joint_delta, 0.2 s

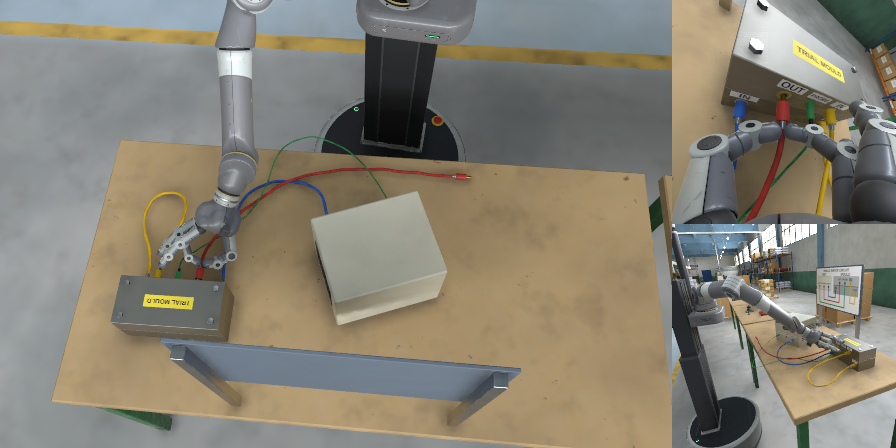R joints 61 79 45 83 23 -26 -8, 789 -388 941, 77 -27 -59, 8 -86 50, 2, tips 0 -16 159, 30 94 177, 0 10 161, -30 95 176. Torso joints 918. Base. Camera 1247 93 2408, -39 -10 -91, -19 98 -3

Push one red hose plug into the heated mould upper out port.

R492499496491505504499498t500509495i500500500m500487492r500500500 B500500500
